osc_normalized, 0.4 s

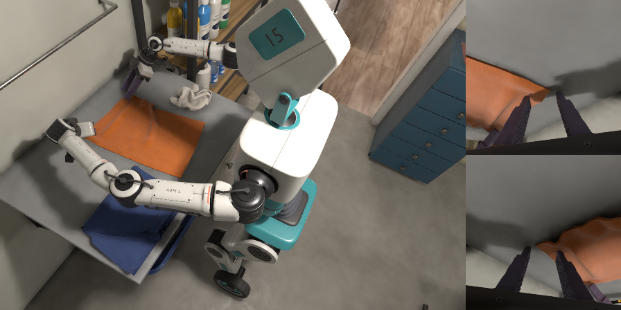R 725 -87 196, 33 49 -81, -76 65 8, 48. L 722 160 196, 34 -49 -80, 74 66 -8, 49. Base. Camera 3 602 1201, 16 -53 -83, -88 -45 12

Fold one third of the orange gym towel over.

[0.003, 0.001, -0.041, 0.007, 0.009, -0.001, 0.25, 0.003, 0.005, -0.036, -0.007, 0.016, 0.000, 0.24, 0.000, 0.000, 0.000]
